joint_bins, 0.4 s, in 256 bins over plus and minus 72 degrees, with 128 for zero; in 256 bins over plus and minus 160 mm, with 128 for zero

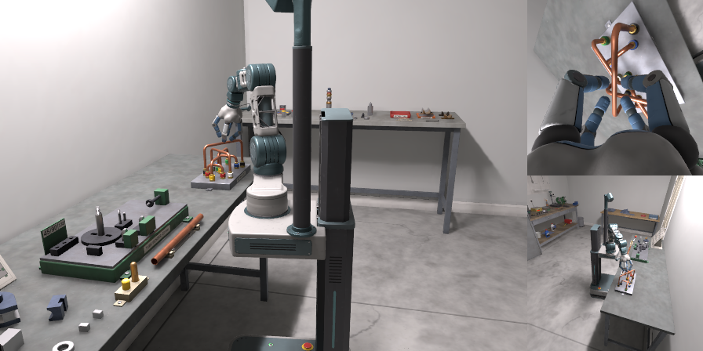R joints 86 -19 7 99 -14 50 -143, 307 -556 200, 29 -28 -91, 5 96 -28, 35, tips 0 -27 157, 27 0 157, 0 27 157, -27 0 157. Torso joints 577. Base. Camera -96 1363 606, 12 -95 -29, -99 -11 -2

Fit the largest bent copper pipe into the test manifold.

134 124 114 120 116 149 140 58 128 128 128 128 128 128 128 128 128 128 128 128 128 128 128 128
